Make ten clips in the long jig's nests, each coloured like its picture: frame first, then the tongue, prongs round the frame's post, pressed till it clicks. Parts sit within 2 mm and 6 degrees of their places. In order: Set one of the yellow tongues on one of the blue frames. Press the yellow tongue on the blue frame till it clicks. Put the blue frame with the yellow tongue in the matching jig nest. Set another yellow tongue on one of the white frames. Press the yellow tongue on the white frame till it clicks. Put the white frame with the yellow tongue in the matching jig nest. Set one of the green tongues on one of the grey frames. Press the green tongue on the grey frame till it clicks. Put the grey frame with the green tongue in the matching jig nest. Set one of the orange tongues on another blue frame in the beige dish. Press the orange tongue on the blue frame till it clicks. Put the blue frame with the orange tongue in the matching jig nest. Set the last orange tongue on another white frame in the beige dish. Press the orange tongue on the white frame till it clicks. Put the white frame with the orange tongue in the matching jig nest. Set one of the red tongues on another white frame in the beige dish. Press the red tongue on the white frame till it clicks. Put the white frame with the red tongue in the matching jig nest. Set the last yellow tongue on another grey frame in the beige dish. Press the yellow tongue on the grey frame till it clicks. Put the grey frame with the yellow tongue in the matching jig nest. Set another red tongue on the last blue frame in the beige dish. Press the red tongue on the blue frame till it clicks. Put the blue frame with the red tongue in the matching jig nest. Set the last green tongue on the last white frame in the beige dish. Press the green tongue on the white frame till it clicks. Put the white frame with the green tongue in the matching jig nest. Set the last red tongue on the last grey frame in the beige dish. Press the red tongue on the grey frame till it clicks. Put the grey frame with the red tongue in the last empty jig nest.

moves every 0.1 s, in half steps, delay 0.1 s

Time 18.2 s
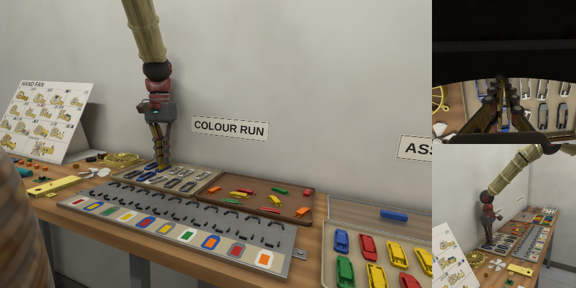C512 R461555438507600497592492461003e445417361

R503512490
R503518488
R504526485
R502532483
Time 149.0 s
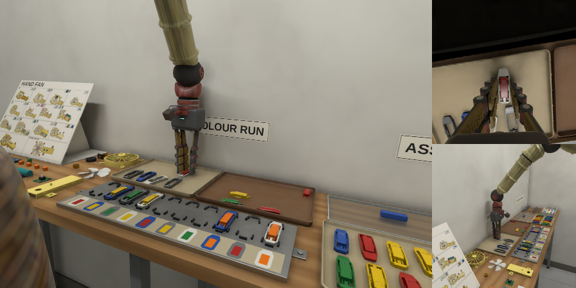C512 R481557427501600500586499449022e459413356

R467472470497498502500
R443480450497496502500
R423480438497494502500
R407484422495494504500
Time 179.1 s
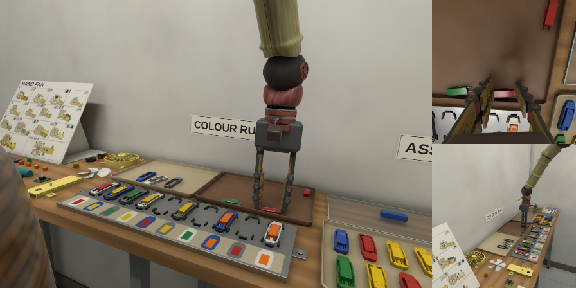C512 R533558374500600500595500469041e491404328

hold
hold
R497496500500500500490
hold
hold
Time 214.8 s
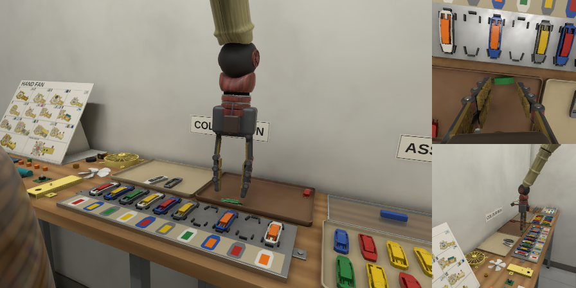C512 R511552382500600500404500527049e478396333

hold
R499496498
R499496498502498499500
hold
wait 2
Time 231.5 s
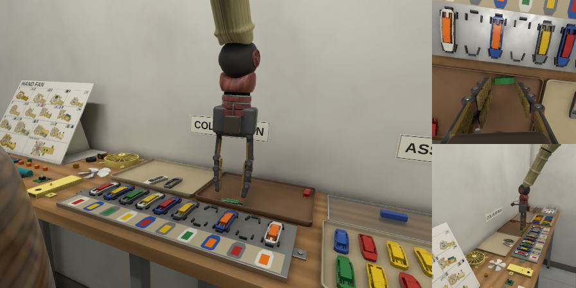C512 R511552382500600500403500524049e478396333

R499498498
hold
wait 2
R502496499
R502496499500502500500
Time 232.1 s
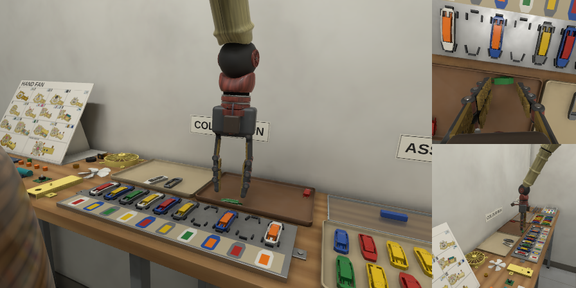C512 R511552382500600500403500523048e478396333

hold
hold
hold
R499496498500502500500
hold
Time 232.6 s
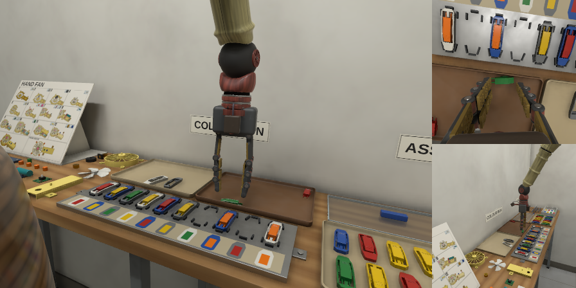C512 R511552382500600500403500524049e478396333

hold
hold
R500498497501496502500
R499498496501494502500
R499498496500496500500
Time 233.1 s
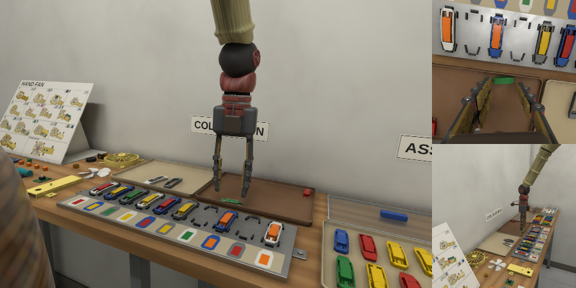C512 R511552382500600500403499523049e478396333

hold
hold
hold
R497496500500498500500
hold
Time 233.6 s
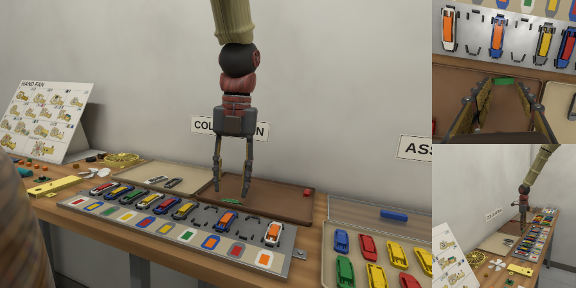C512 R511552382500600500403500522049e478396333

hold
hold
R502498499500502500500
R502498499500504500500
R500496497500504500500
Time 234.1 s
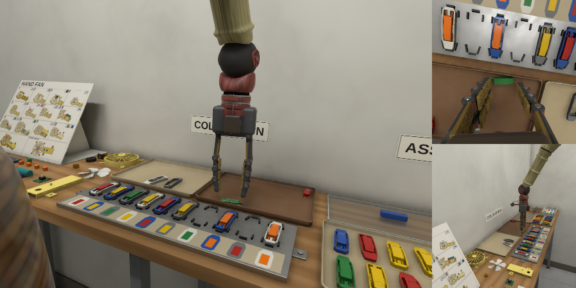C512 R511552382500600500403500522049e478397333

hold
hold
hold
R500498497500502500500
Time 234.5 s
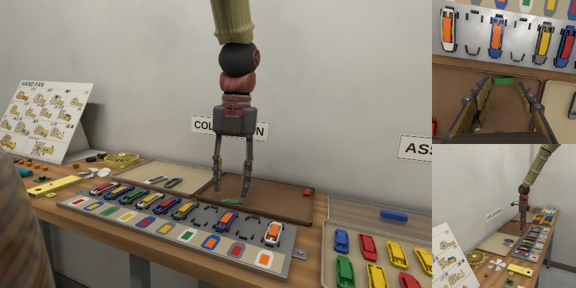C512 R511552382500600500403500524049e478396333

R500498497500504500500
R500498497500504500500
hold
hold
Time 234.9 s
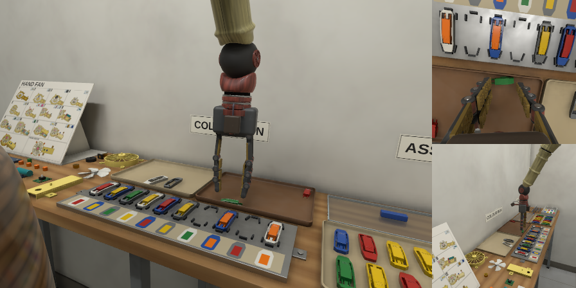C512 R511552382500600500403500526049e478396333

R497496500
hold
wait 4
R502496499
hold
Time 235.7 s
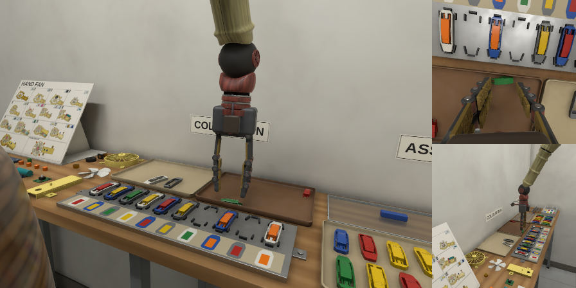C512 R511552382500600500403500526049e478396333

hold
hold
R499498498502496499500
R498498497502492499500
hold
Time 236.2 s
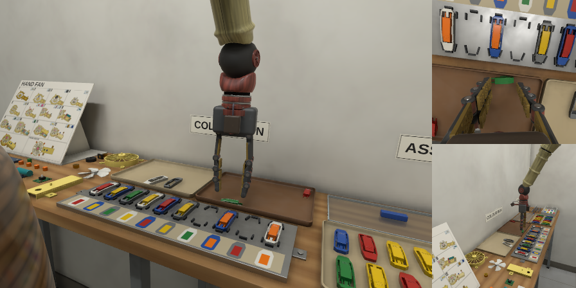C512 R511552382500600500403500524049e478396333

R499496498
hold
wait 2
R499496498500504500500
hold
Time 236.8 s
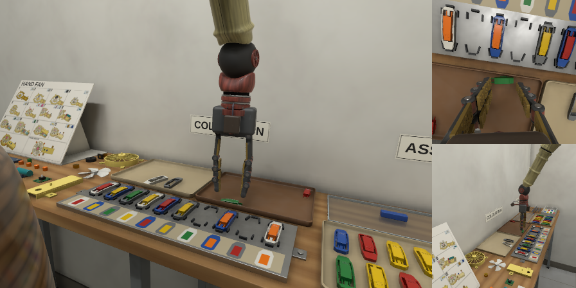C512 R511552382500600500403500523049e478396333

hold
hold
R500498497500502500500
hold
R500498497500502500500
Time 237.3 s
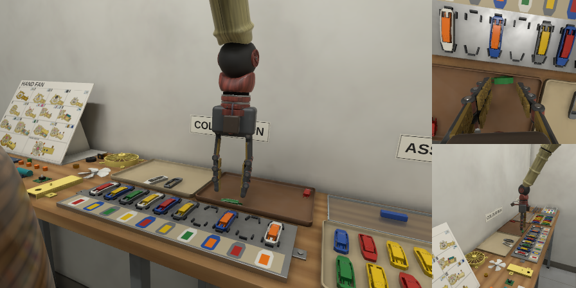C512 R511552382500600500403500525049e478396333

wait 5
R500496497
R500496497501502502500
hold
R500496497500502500500
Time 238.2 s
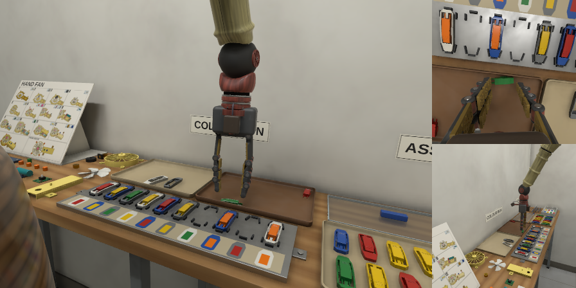C512 R511552382500600500403500526049e478396333

hold
hold
R497498500500496500500
R497498500500494500500
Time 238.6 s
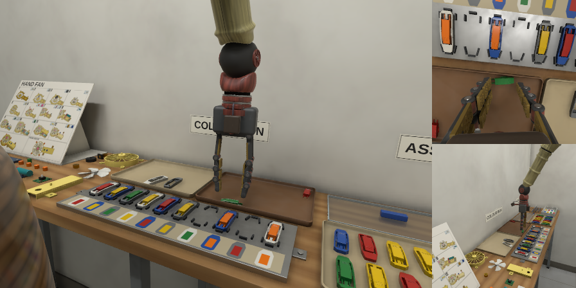C512 R511552382500600500404500526049e478396333

hold
hold
R500496497500498500500
hold
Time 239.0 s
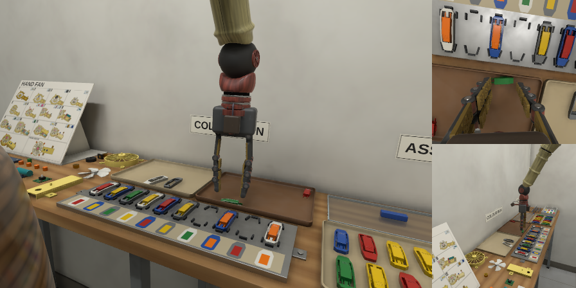C512 R511552382500600500403500524049e478396333

R502496499500498500500
hold
hold
hold
R499498498500504500500
